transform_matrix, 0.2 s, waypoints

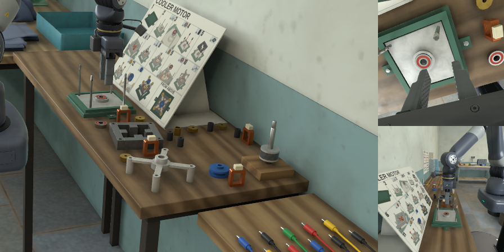R 439 211 915, 0 0 -100, -4 -100 0, 34. Camera -128 -1303 1442, 45 81 -37, 89 -44 10
matrix: 0.999 -0.041 0.001 0.439 -0.041 -0.999 0.002 0.211 0.001 -0.003 -1.000 0.915; gripper: 0.034

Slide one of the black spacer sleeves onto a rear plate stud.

matrix: 0.995 -0.102 0.001 0.448 -0.102 -0.995 0.002 0.115 0.000 -0.002 -1.000 0.915
